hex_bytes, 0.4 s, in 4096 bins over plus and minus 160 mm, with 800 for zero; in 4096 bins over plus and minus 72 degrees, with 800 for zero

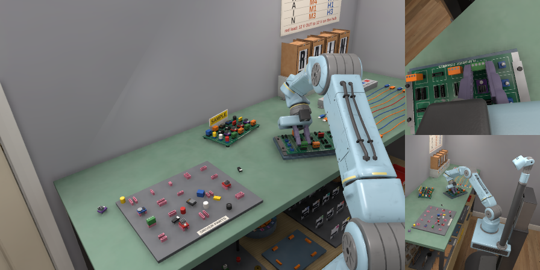R 295 531 904, 3 67 -74, -100 0 -5, 20. Base. Camera 577, -4 47 88, 100 8 0

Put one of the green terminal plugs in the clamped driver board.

7BF802861800800800FFF800800800
